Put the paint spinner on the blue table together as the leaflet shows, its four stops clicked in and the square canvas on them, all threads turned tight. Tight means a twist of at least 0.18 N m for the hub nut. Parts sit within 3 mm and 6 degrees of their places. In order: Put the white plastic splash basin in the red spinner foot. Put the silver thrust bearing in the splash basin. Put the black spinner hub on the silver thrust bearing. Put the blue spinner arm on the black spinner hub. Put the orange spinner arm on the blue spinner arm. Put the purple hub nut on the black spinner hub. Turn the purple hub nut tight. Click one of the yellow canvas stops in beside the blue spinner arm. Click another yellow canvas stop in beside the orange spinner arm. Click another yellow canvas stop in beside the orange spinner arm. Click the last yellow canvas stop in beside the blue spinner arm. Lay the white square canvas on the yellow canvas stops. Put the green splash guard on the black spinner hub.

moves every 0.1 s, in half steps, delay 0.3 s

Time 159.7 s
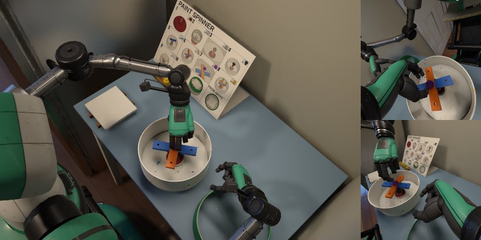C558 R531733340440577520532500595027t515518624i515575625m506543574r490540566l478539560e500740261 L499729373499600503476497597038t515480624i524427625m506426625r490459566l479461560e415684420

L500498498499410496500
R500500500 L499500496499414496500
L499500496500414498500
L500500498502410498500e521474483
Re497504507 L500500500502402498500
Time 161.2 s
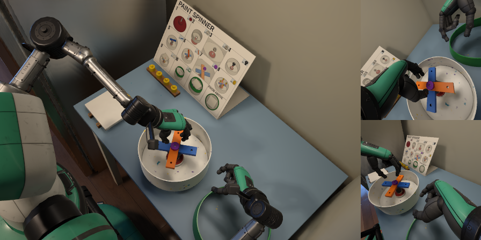C558 R532733339439577520531500595027t515518624i515575625m506543574r490540566l478539560e499740262 L499730373499600502406500465038t515480624i524427625m506426625r490459566l479461560e413665418

L498500500
hold
hold
hold
Lt500501500i500498500m500501500
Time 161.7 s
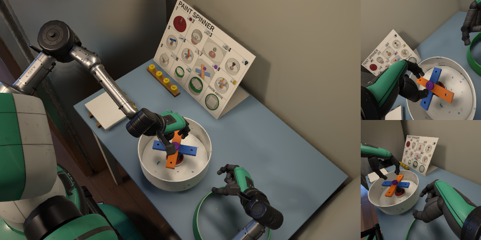C558 R532733339439577520532500595027t515518624i515575625m506543574r490540566l478539560e499740262 L499729373499600502424501435038t515480624i524427625m506426625r490459566l479461560e418663413

Lt500508502i498490502m499510495
Lt500519501i496479501m499522479
Lt500526499i494476499m499527461
Lt500524497i494479497m500518458
Li498488497m500505475
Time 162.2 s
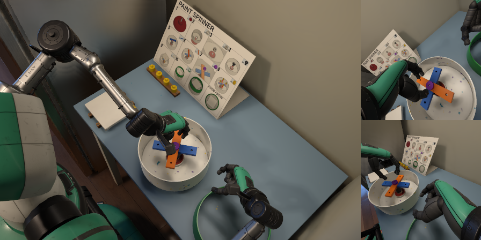C558 R532733339439577520532500595027t515518624i515575625m506543574r490540566l478539560e499740262 L499730373499600502424501435043t515485626i523420627m506433622r490459566l479461560e418663413

Li497495498m501502492
Lm501500496
hold
Lm500500497
hold
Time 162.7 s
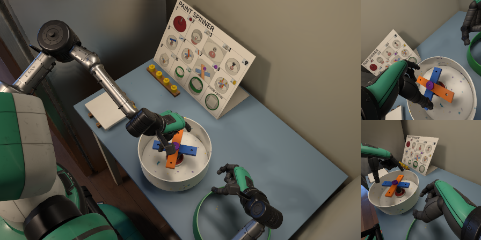C558 R532733339439577520531500595027t515518624i515575625m506543574r490540566l478539560e499740262 L499730373499600502424501435071t515512623i516395624m506456578r490459566l479461560e418663413

hold
L492508530497494495500t500497501i500509502
L484516562491488488500t500492502i500515502
L477524586489486484500t500489501i500517501
L475526597488486482500t500488500i500513500e418528550
L474528599488484482500t500490500i500512500e419530541
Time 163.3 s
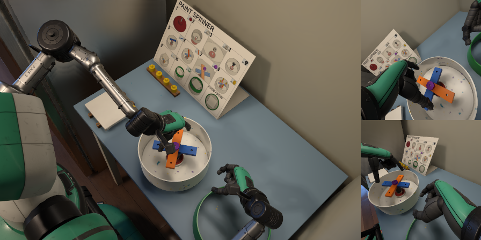C558 R532733339439577520532500595027t515518624i515575625m506543574r490540566l478539560e499740262 L498731377502600501426502433067t515511623i515400625m506457574r490459566l479461560e413665417

L473526597489484484500t500489500i500513500e417532536
L475526597489486486500t500488500i500506500e420532529
L476524593491488488500t500489500i500505500e428528519
L484516559496492493500t500490500i500503500
Lt500499500i500505500r500500499
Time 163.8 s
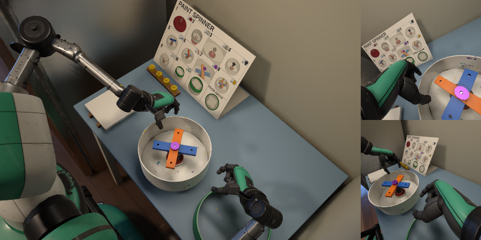C558 R532733339439577520532500595027t515518624i515575625m506543574r490540566l478539560e499740262 L492738402518598491436504423038t515493625i515423625m506457574r490459566l479461560e391674428

Lt501488498i502517497m500500498r500500497l500499498
Lt500498500i499500500m500499500r500501500l501500500
Lt500492499i500504499m500499500r500501500l501500500
Lt500502500i499492501m500500501r500500501l500500501
Lt500502500e498516502
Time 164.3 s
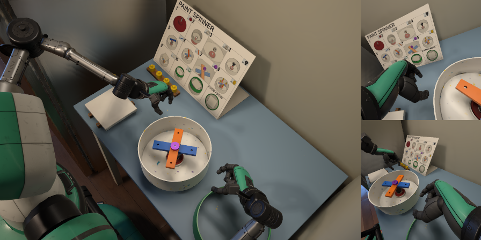C558 R532733339439577520532500595027t515518624i515575625m506543574r490540566l478539560e499740262 L489741412522597489440505420018t515479624i516435624m506457573r490459565l478461559e386676429

Le491546508
L500500500e489562508
Le493566504
Le492564502
Le494564499
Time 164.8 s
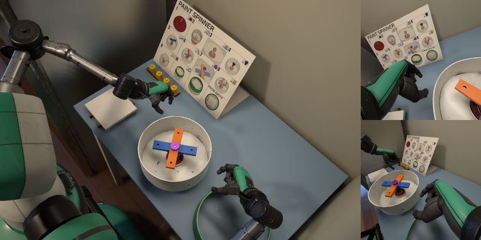C558 R532733339439577520531500595027t515518624i515575625m506543574r490540566l478539560e500741262 L490741412522597489440505420022t515480624i515427625m506456574r490460566l479461560e385684431

L500502500e495568495
Le498568490
Le500566488
Le501570484
Le504570479
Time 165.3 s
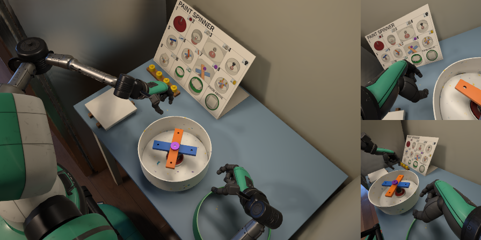C558 R532733339439577520532500595027t515518624i515575625m506543574r490540566l478539560e499740262 L490740412522597489440505420023t515480624i515427625m506456574r490460566l479461560e384701430

Le507570474
Le508572470
Le511572463
Le515572456
Le518570451
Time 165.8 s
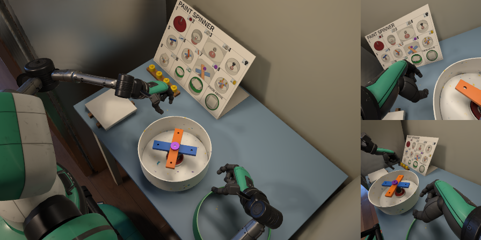C558 R532733339439577520532500595027t515518624i515575625m506543574r490540566l478539560e499740262 L490740413522597489440504420023t515480624i515427625m506456574r490460566l479461560e385720423

Le521568445
Le523560444
hold
hold
hold
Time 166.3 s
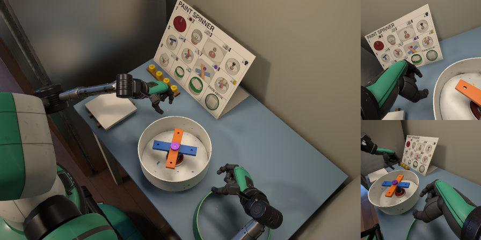C558 R532733339439577520531500595027t515518624i515575625m506543574r490540566l478539560e499740262 L490740413523597488440504420023t515480624i515427625m506456574r490460566l479461560e391738410

hold
L490510541497498495500
L478522582494494491500
L472528602494492491500
L474526601494492493500
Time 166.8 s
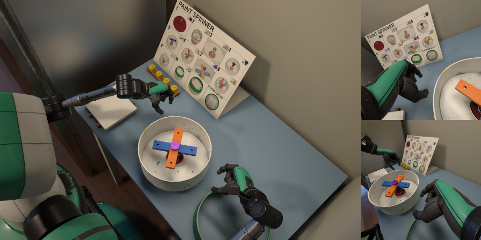C558 R532733339439577520531500595027t515518624i515575625m506543574r490540566l478539560e499740262 L489741416524596488441505420023t515480624i515427625m506456574r490460566l479461560e389739409

L476524599494494493500
L475524597496494493500
L473524597496494493500
L474524599496492493500
L471524598494490491500
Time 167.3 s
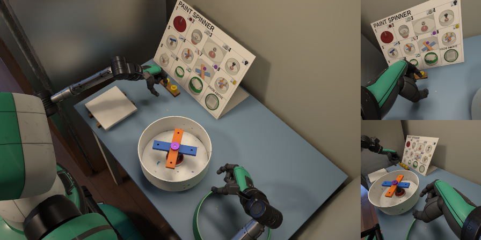C558 R532733339439577520532500595027t515518624i515575625m506543574r490540566l478539560e499740262 L483748442531594485446504416023t515480624i515427625m506456574r490460566l479461560e378738411

L469522596493488487500
L465520595490484484500
L462520592488482480500
L463516579486482480500
L470512563488484482500
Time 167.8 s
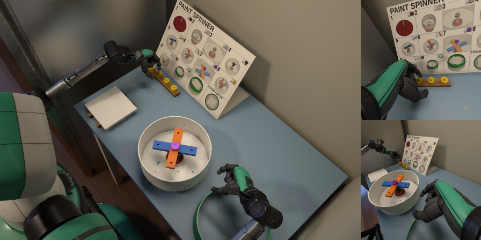C558 R532733339439577520532500595027t515518624i515575625m506543574r490540566l478539560e499740262 L475754469542589482455503411023t515480624i515427625m506456574r490460566l479461560e374737413

L480508543493488487500
L487506525496492493500
L494500511
hold
hold
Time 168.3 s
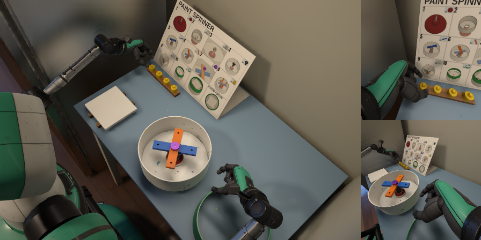C558 R532733339439577520532500595027t515518624i515575625m506543574r490540566l478539560e499740262 L469757484556580480466500406023t515480624i515427625m506456574r490460566l479461560e373737413

hold
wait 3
L504522497
L507542496
L509542496
L505530497
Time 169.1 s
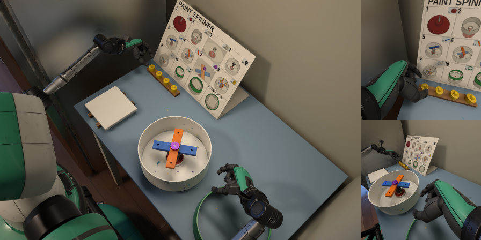C558 R532733339439577520531500595027t515518624i515575625m506543574r490540566l478539560e499740262 L469758484557580480467500406023t515480624i515427625m506456574r490460566l479461560e374737412

L504524497
L504518497
L502510500
hold
hold
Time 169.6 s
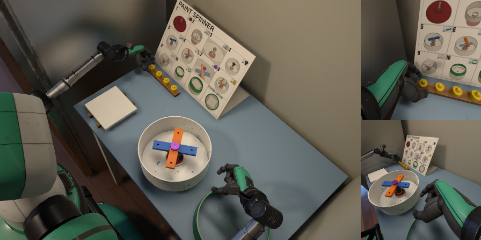C558 R532733339439577520531500595027t515518624i515575625m506543574r490540566l478539560e499740262 L471767483556580480467500406023t515480624i515427625m506456574r490460566l479461560e375739411

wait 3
L498498498
hold
L500498500
hold
hold
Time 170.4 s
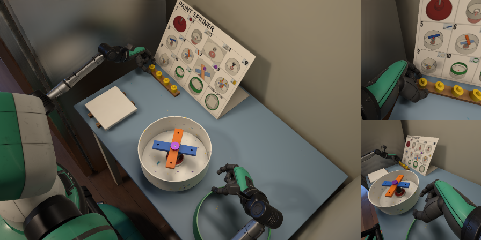C558 R532733339439577520531500595027t515518624i515575625m506543574r490540566l478539560e499740262 L470768483556580480467500406023t515480624i515427625m506456574r490460566l479461560e375739410

L500500500500502500500t500498500i500502500
Lt500495500i500504500
hold
Lt500496500i500504500
Lt500497500i500504500
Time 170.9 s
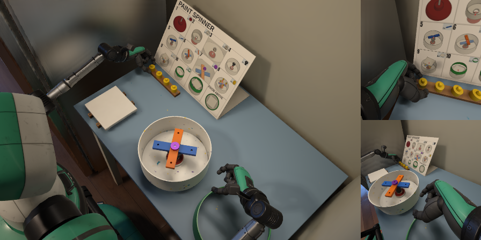C558 R532733339439577520531500595027t515518624i515575625m506543574r490540566l478539560e499740262 L471768483556580480466500406020t515478624i515429625m506457574r490460566l479461560e375739411

Lt500497500i500504500
Lt500497500i500504500
Lt500497500i500504500
Lt500501500i500501500
Lt500493499i501507498m500500499r500500499l500500499
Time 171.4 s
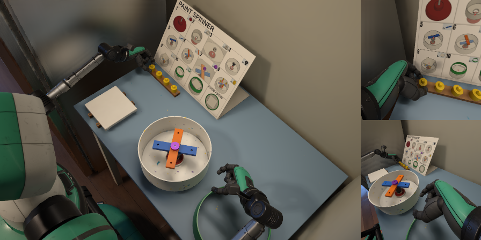C558 R532733339439577520531500595027t515518624i515575625m506543574r490540566l478539560e499740262 L471768483556580480466500406012t515473624i516434626m506457574r490460566l479461560e375739411

Lt501486496i502514495m500500497r500500497l501500497
L500498498t501480494i502518494
L500490498m500500497r500500497l501500497
L498482500t502481494i503518494m500500497r500500497l500500498
L498474500m500500497l500500498
L500472500m500500497r500500497l500500498
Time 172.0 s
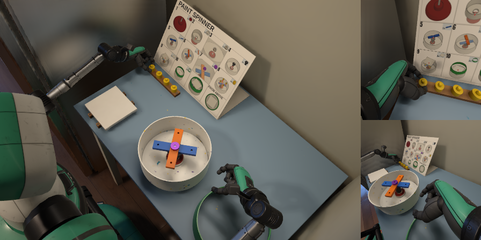C558 R532733339439577520532500595027t515518624i515575625m506543574r490540566l478539560e499740262 L471767483556580480466500406009t515471624i515436625m506456571r490460563l479461557e375739411

L500476500
L500482500m500500497r500499497l500499498
L500490500
Lm500500497l500499498
Lm500499498r499499499
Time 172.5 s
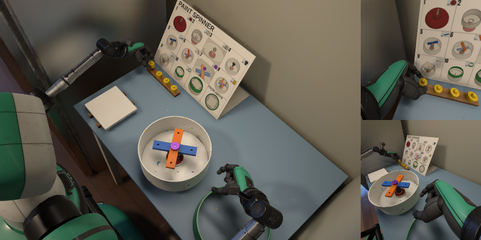C558 R532733339439577520531500595027t515518624i515575625m506543574r490540566l478539560e499740262 L470761483556580480466500406009t515471624i516436625m506456566r491460559l479460554e375738412

hold
L503496495
L510484471m500499499r500499499l500499499
L521470443500504500500
L529458423500506500500
L533452412498506500500
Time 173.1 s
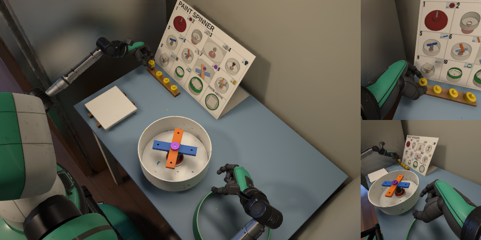C558 R532733339439577520531500595027t515518624i515575625m506543574r490540566l478539560e499740262 L471759481556580480466500406010t515471624i516436625m506455563r490458557l478459551e374738411

L534450407498506500500
L534450407498508500500
L536450407498508502500
L534450409500506500500
L536452407500508500500
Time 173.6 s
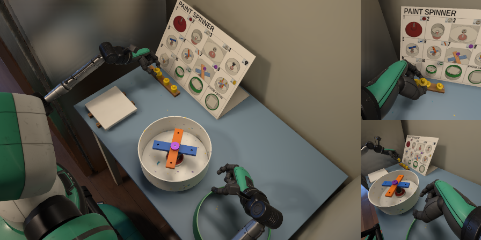C558 R532733339439577520531500595027t515518624i515575625m506543574r490540566l478539560e499740262 L480747458555580476461500408010t515471624i516436625m506455562r490458556l478458551e374741409

L536456407498508500500e531500502
L535460405498508500500t504482494r500499500
L535470403500508500500
L539478400500508500500
L538488398498506500500
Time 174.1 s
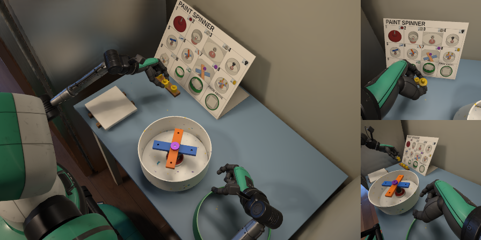C558 R532733339439577520531500595027t515518624i515575625m506543574r490540566l478539560e499741262 L489735432553580473456499410010t516471624i516436625m506455562r490458556l478458551e381742408

L538496398498508500500
L538504398500508500500
L539506400500508500500
L538506398500508500500
L536508399498506500500t501482495e545504470
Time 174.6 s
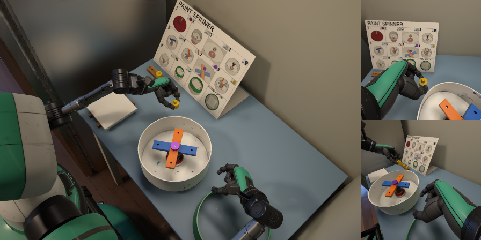C558 R532733339439577520531500595027t515518624i515575625m506543574r490540566l478539560e499741262 L499732405551580469450499413010t517471624i516436625m506455562r490457556l478458551e393745402

L537508400498506500500e544498475
L533506413500506500500e537488492
L526506429500506500500e531486500
L517504452e522488499
L510502469e515490501
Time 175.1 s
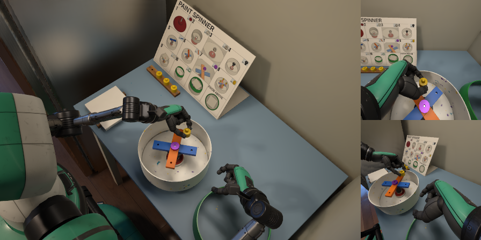C558 R532733339439577520531500595027t515518624i515575625m506543574r490540566l478539560e499740262 L509734378549580466445499417010t517471624i516436625m506455562r490457556l478458551e405745396

L503500487500502500500
hold
hold
Lt500482494
L500500500
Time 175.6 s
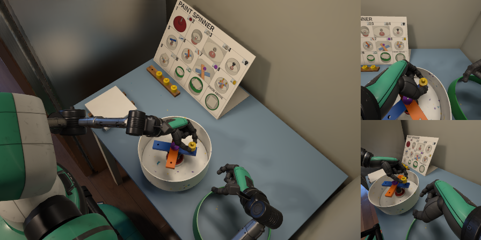C558 R532733339439577520531500595027t515518624i515575625m506543574r490540566l478539560e499740262 L512735371548580465443499418010t517471624i516436625m506455562r490457556l478458551e408743396

hold
hold
L500508502504498499500
L498516502508498498500
L498516502
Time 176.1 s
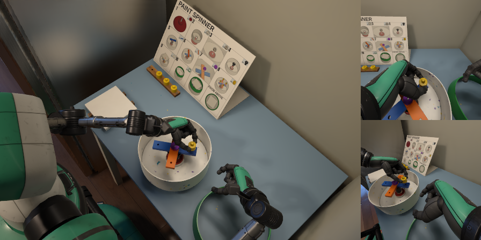C558 R532733339439577520531500595027t515518624i515575625m506543574r490540566l478539560e499740262 L512735371548580465443499418010t516471624i516436625m506455562r490457556l478458551e408743396

L500510500
L500508500
L500508500
L500508500
L500506500
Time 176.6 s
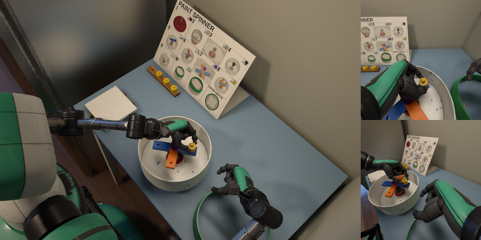C558 R532733339439577520531500595027t515518624i515575625m506543574r490540566l478539560e499740262 L512739371549581468444502417010t516471624i516436625m506455562r490457556l478458551e406744396

L500504500
hold
hold
hold
L500502500t503473490i504527489m500500501
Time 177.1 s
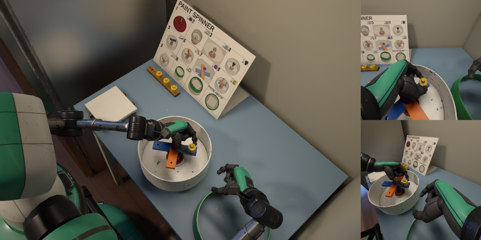C558 R532733339439577520531500595027t515518624i515575625m506543574r490540566l478539560e499740262 L512740372549581468444502417010t516471624i516436625m506455562r490457556l478458551e406744396

L500506500498500500500t503468486i505531485
L500512500t503467485i506533485
L498516500
L498522500t502468486i506533485
L500526500
hold
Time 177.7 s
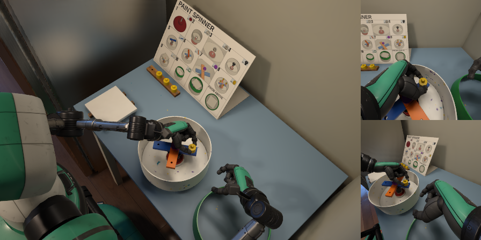C558 R532733339439577520532500595027t515518624i515575625m506543574r490540566l478539560e499740262 L512741371549581468444501417009t517470624i516436625m506455563r490457556l478458551e405745396

hold
L500512502
L498500502
L500490500
L500484500
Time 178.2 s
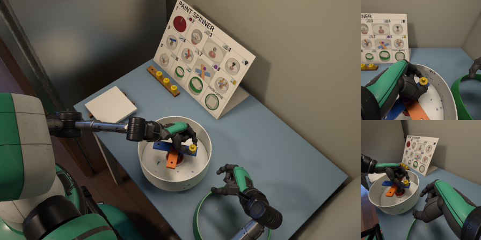C558 R532733339439577520532500595027t515518624i515575625m506543574r490540566l478539560e499740262 L512742371550580467444502418009t518469624i516436625m506455563r490457556l478458551e404745396

L500486500
L500490500
hold
Lt504468486m500500499
hold
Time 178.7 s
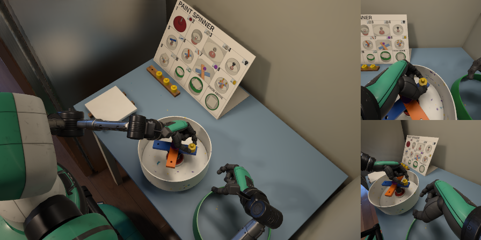C558 R532733339439577520531500595027t515518624i515575625m506543574r490540566l478539560e499740262 L512740372549581468444501417009t516469624i516436625m506455563r490457556l478458551e406744396

hold
L500502500t503475491i504526490
L500506500t501491498i501509498
Lt500501500i501500500
L500500500t500501500i500499500
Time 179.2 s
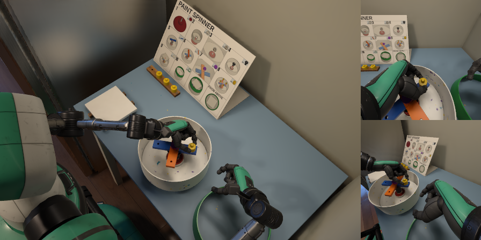C558 R532733339439577520531500595027t515518624i515575625m506543574r490540566l478539560e499740262 L512739372549581468444501417009t516470624i515436625m506455562r490457556l478458551e406744396

L500484500t500501500i500498500e510490508
L498468502t500501500i500498500
L490464522t500506500i500495500m500500502r500501501l500501501
L483472548t500508500i500494500m500501506r500500503
L475494575t500506500m500502507r500501504l501502505
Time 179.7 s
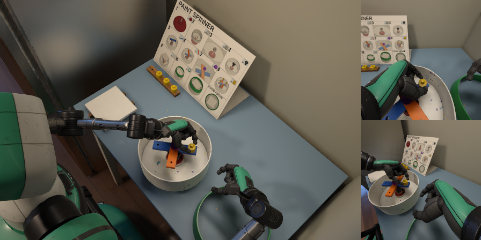C558 R532733339439577520532500595027t515518624i515575625m506543574r490540566l478539560e499740262 L512737372549581468444501417013t516472624i515433626m506455562r490457556l478458551e407743397

L467514595m500501508r500503505l501501504
L464524601r500503504
L464526601m500500504r500502504l500500502e429494533
L466526601r500500502e431488531
L466526603r500500502l500500502e436488526
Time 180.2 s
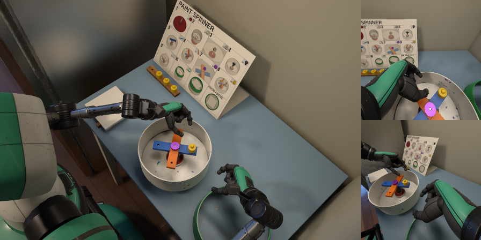C558 R532733339439577520532500595027t515518624i515575625m506543574r490540566l478539560e499740262 L505736392549581467444501417023t516480624i515427626m506456572r490460562l479460555e396742404

L464526601l500500502e441488522
L464526601r500500502
L466524601498500498500t499500500r500499501l500500501
L466524601l501500501
L464524601
